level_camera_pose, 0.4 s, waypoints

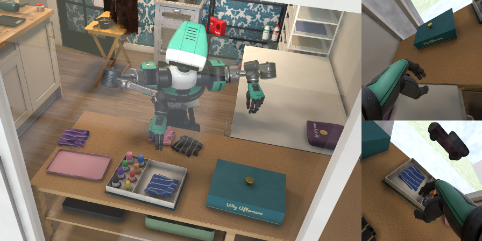R -22 1070 1270, 0 100 0, -16 0 -99, 44, tips 15 17 124, 24 76 126, 6 77 125, -10 40 66, -22 40 59. L 429 1004 1508, -1 100 1, -28 -1 96, 24, tips 15 -27 124, 24 -66 125, 6 -66 125, -10 -40 66, -22 -39 59. Base. Camera 1993, 4 59 81, 100 -7 0
R494767567500600500484500401044t500500500i500500500m500500500r500500500l500500500 L607751627499600501472499596024t500500500i500500500m500500500r500500500l500500500 B500500500

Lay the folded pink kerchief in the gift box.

R492777604501599510491510401044i500501499r500500499 Lm500499500r500500501l500500499
